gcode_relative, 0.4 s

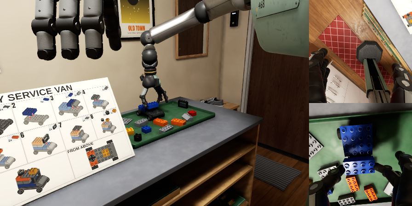R 468 -545 83, -2 -3 -100, -72 -70 3, 57, tips 0 -40 145, 23 77 145, 0 34 146, -23 77 145. L 438 209 396, 0 0 -100, 0 -100 0, 126, tips 0 76 145, 23 -74 147, 0 -74 147, -23 -74 147. Base. Camera 339 474 397, 11 -95 -29, -99 -10 -4

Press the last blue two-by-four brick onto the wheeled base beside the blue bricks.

T1 G91 G1 X1.8 Y-1.9 Z-15.3 A0.1 B-0.3 C-0.3 S41.9
T2 G91 G1 X-0.3 Y-0.1 Z0.1
